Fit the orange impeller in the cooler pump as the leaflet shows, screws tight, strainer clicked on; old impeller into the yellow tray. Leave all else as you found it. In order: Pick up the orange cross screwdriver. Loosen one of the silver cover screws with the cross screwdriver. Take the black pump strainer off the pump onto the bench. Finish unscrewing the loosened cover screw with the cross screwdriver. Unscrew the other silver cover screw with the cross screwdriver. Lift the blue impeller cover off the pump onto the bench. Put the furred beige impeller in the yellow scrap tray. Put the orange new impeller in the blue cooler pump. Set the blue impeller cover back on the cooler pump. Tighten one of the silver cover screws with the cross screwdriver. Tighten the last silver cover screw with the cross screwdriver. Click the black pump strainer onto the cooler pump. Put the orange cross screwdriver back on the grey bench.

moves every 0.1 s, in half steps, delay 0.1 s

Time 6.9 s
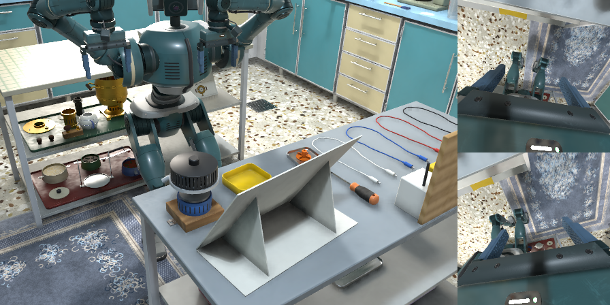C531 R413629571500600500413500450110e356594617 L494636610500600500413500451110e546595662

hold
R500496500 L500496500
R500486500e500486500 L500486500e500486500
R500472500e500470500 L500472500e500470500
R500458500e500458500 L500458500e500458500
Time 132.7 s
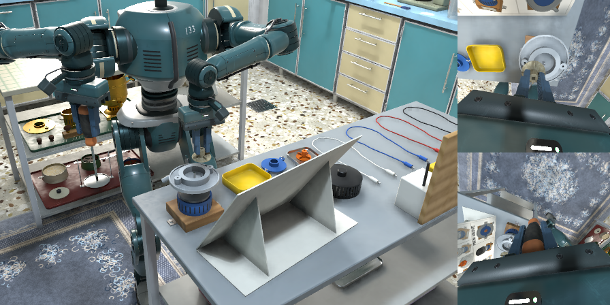C531 R421628479500600500406500534029e360590520 L487656511500600500411500455016e540594563

L572524572503484500500e576500560
L569540570501484501500e568504560
L565550565501482501500e559512557
L558560561500482500500e552524553
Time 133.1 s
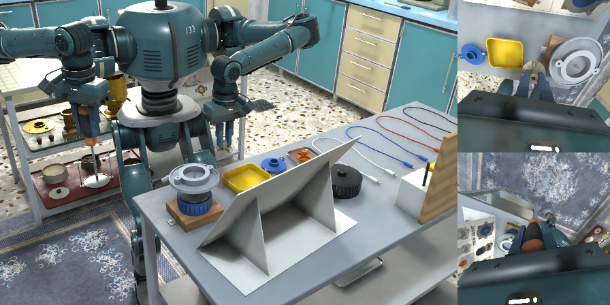C531 R422628479500600500406500534029e360590520 L503662527500600500417500444016e560594578

L556566557500484500500
L552570553500484500500
L546568547503484500500
L531560534
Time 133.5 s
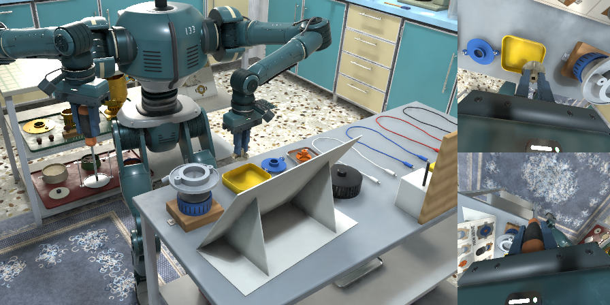C531 R422628479500600500406500534029e360590520 L515676539500600500425500434016e569601589

L517550517500498500500
L506528506
L501510501
hold
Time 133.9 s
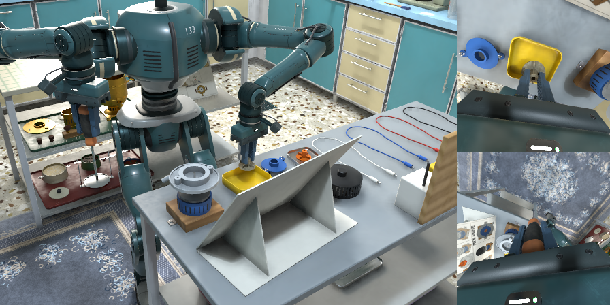C531 R422628479500600500406500534029e360590520 L518685542500600500427500432016e570605590

hold
hold
L500522500
L500544500
L500556500
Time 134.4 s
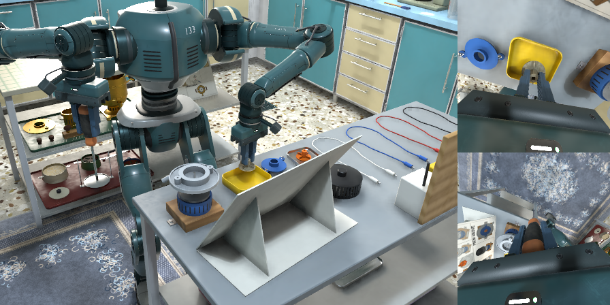C531 R421628479500600500406500534029e360590520 L518686542500600500427500432016e570606590

L499552499
L500540500
L500524500
L500516500
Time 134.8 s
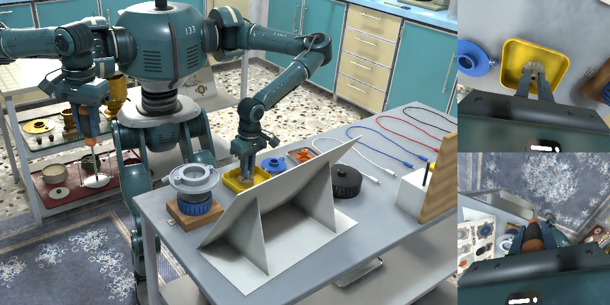C531 R422628479500600500406500534029e360590520 L518698542500600500426500432016e569612588

L500514500e497502494
L500510500e497498494
L500504500500500500517
hold
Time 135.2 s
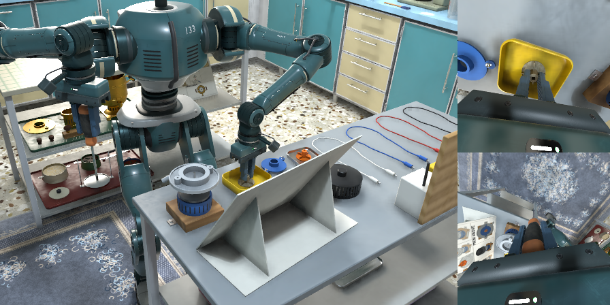C531 R422628479500600500406500534029e360590520 L518700542500600500426500432016e569612587

hold
hold
hold
hold
L500474500
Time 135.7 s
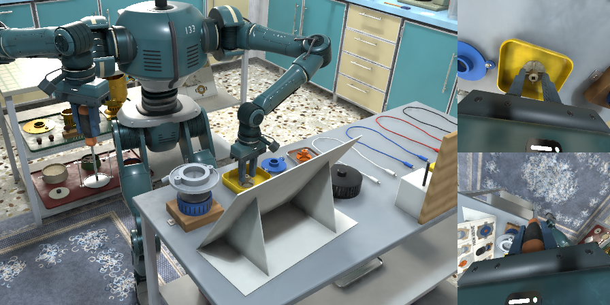C531 R421628479500600500406500534029e360590520 L518700542500600500427500432033e569612587

L504450504
L525444520
L549454538
L568466551
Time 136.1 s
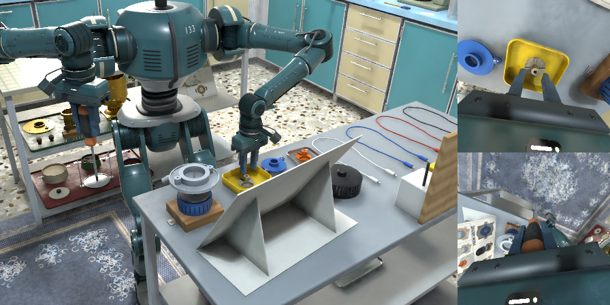C531 R421628479500600500406500534029e360590520 L520692544500600500426500432033e571608591

L575478558
L578484561
L578484561500500500500
L579484563
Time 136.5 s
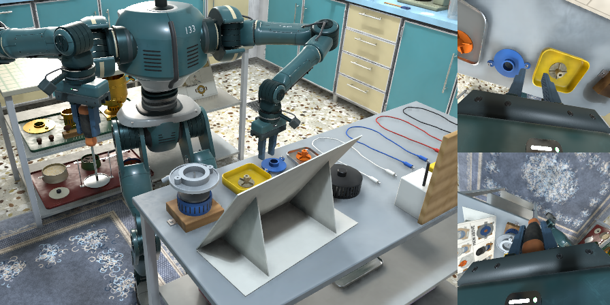C531 R421628479500600500406500534029e360590520 L536686556500600500427500432033e579606611

L579484560
L579484560500500500500
L579486560
L579488560
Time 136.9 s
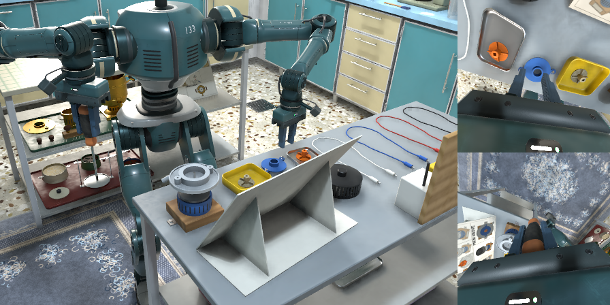C531 R421628479500600500406500534029e360590520 L555682571500600500427499432033e580610641

L573494554
L552510538
L527526521
L511522509
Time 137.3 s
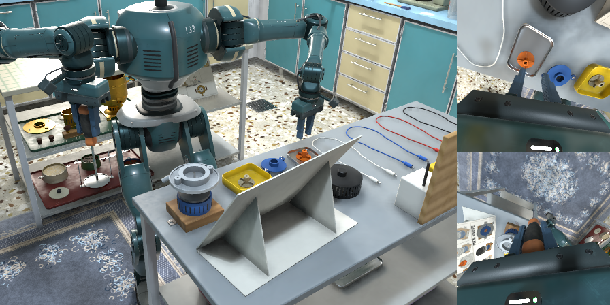C531 R421628479500600500406500534029e360590520 L568683581500600500427500432033e577613653

hold
L500500500
hold
hold
hold
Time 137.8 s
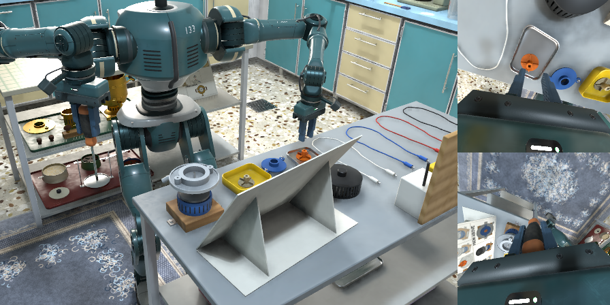C531 R421628479500600500406500534029e360590520 L568685581500600500427500432033e577613653

hold
L503520506
L504542513
L506554514
L504556510
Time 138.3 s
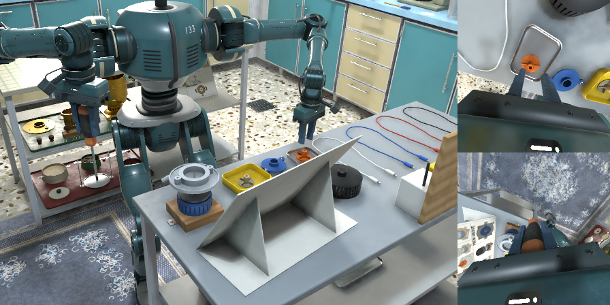C531 R421628479500600500406500534029e360590520 L569689582500600501427500432033e577613653

L501550504
L500540503
L500524500
hold
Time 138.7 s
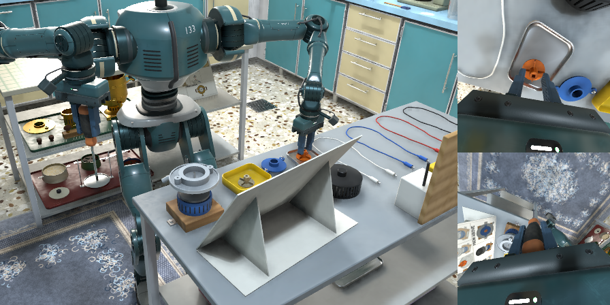C531 R422628479500600500406500534029e360590520 L570699584500600501427500432033e578614651

L500500500
L500498500500500500467
hold
L500500500
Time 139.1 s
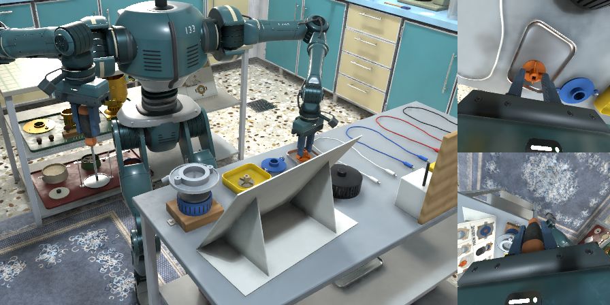C531 R421628479500600500406500534029e360590520 L569700584500600501427500432033e578614651

hold
hold
hold
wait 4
L499472499
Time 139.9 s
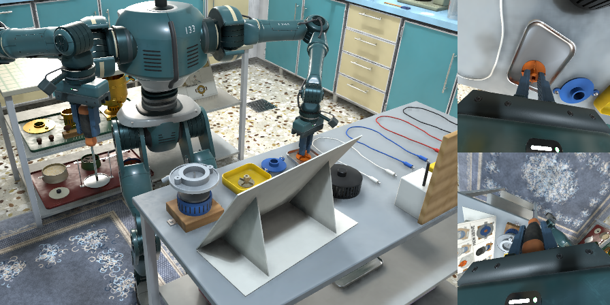C531 R421628479500600500406500534029e360590520 L569700584500600501427500432016e578614651

L494446494
L475432477500502500500
L454438459500504500500
L435446443500506500500
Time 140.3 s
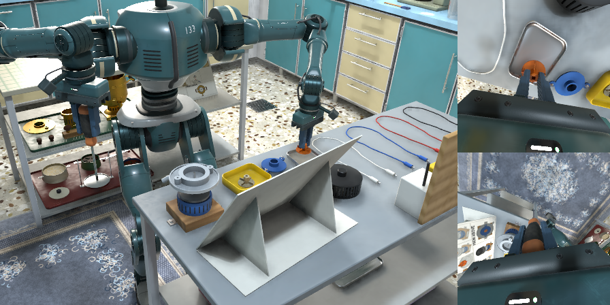C531 R421628479500600500406500534029e360590520 L567691582500600500426500432016e577613652

Re500502500 L427452437500506500500e517474418
L424454435500506500500
L425456433500506500500
L425458433501506501500
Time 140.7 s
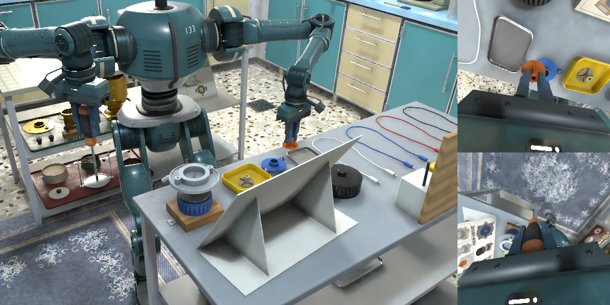C531 R421628479500600500406500534029e360590520 L553680569501600500424500436016e581608636

L427456435501506501500
L425456433500506500500
L424456435500506500500e476462402
L425456433500506500500
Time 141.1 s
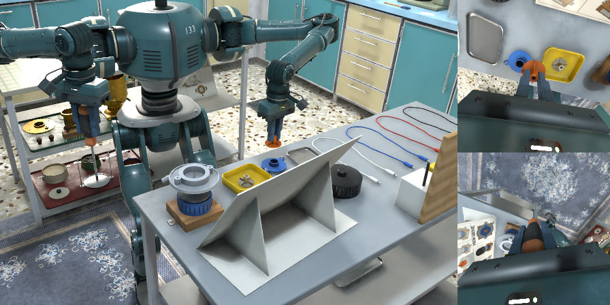C531 R422628479500600500406500534029e360590520 L537671555500600500421501439016e579603614

L427456432500506500500
L424456432499506501500
L424458432499506501500
L423464430499506499500e442474416
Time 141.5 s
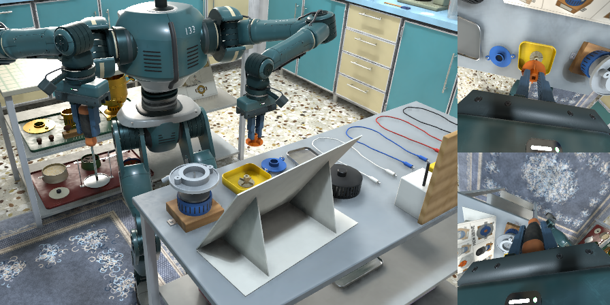C531 R422628479500600500406500534029e360591520 L520662540500600501418500443016e571596594

L423472428499506499500e435478418
L420480428497508500500e428484422
L418490426499508501500
L418496426499506501500
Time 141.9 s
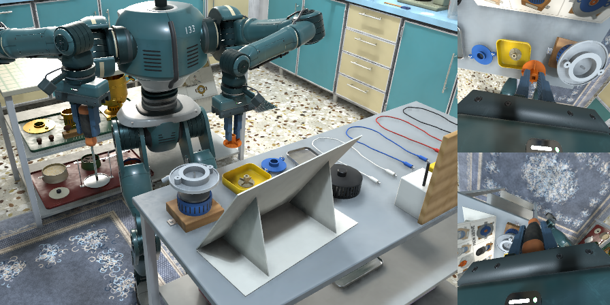C531 R421628479500600500406500534029e360590520 L503656525500600500415501447016e557591577

L418504426499506499500
L423512428499506499500
L430522435497506500500
L455536457
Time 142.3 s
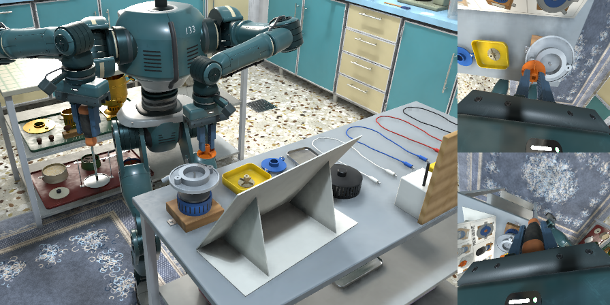C531 R421628479500600500406500534029e360590520 L486656510501600501413501451016e538593562

L482546482
L499534496
L501512499
hold
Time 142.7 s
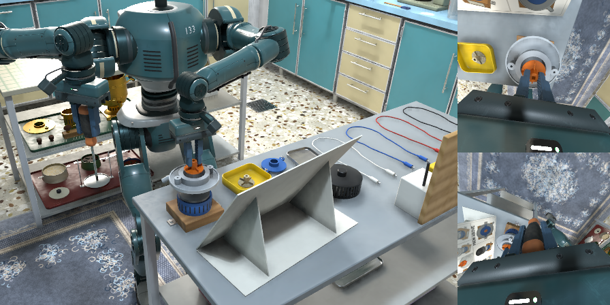C531 R422628479500600500406500534029e360590520 L480663505500600500412500452016e531599558

hold
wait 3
L500502500500502500500
L501506501500504500500
L501510501500504500500
